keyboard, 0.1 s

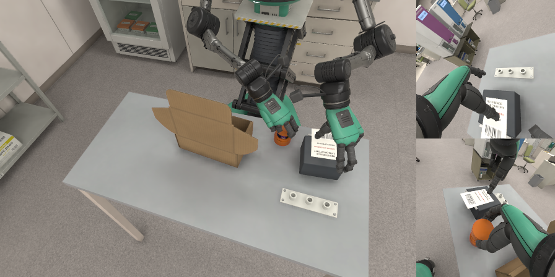R 186 664 527, 30 94 15, 45 0 -89, 49, tips 15 13 125, 24 78 126, 7 77 125, -10 43 56, -22 41 51. L 276 620 391, 1 100 0, -31 0 95, 96, tips 15 12 123, 23 -106 124, 6 -106 125, -10 -40 66, -22 -39 60. Base. Camera 747, -8 80 59, 100 9 0

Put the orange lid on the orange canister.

R> f7 x15
